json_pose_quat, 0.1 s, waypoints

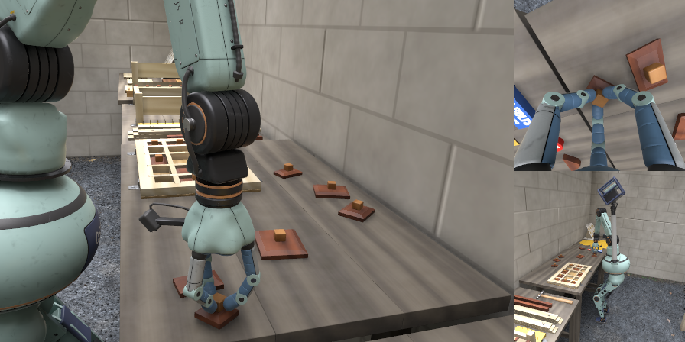R 235 -288 30, 0 0 -100, 76 65 0, 15, tips 0 -14 143, 15 6 144, -15 6 144. Base. Camera 125 -785 388, 29 90 -32, 96 -29 4
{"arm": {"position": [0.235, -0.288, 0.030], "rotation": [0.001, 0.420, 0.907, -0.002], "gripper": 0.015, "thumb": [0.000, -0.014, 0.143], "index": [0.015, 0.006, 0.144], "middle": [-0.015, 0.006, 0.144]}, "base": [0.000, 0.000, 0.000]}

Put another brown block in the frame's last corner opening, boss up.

{"arm": {"position": [0.235, -0.288, 0.040], "rotation": [0.000, 0.426, 0.905, -0.001], "gripper": 0.000, "thumb": [0.000, -0.001, 0.136], "index": [-0.009, -0.005, 0.128], "middle": [0.009, -0.005, 0.128]}}
